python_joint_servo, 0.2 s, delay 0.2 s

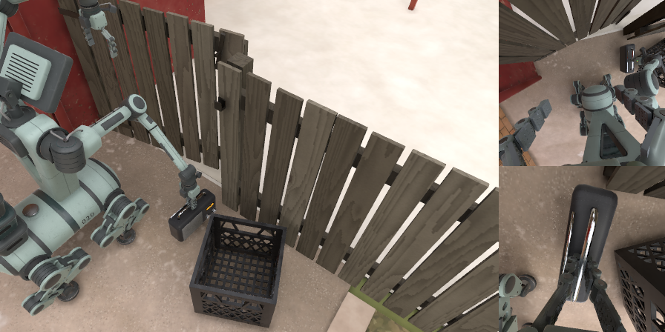R joints 79 -17 132 96 111 48 92, 419 -375 208, 0 0 -100, -7 -100 0, 10. L joints 133 26 -98 88 -51 103 -116, 474 62 830, 0 0 -100, 0 -100 0, 116. Torso joints 10. Camera -234 -1084 1663, 54 33 -77, 57 -82 5
right.servo_j([1.374, -0.289, 2.308, 1.675, 1.932, 0.830, 1.606])
right.gripper.move(0.010)
left.servo_j([2.328, 0.456, -1.708, 1.541, -0.894, 1.791, -2.027])
left.gripper.move(0.116)
torso.move(0.010)

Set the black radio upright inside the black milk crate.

right.servo_j([1.582, -0.371, 2.239, 1.906, 1.816, 0.941, 1.629])
right.gripper.move(0.000)
left.servo_j([2.328, 0.459, -1.708, 1.546, -0.895, 1.788, -2.025])
